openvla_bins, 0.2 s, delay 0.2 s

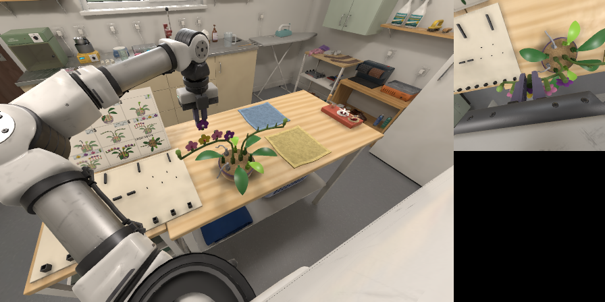R -86 -94 560, -2 70 71, 90 -31 32, 12. Base. Camera 605, 0 -70 -72

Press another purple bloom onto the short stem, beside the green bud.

173 120 141 128 128 128 0 128 128 128
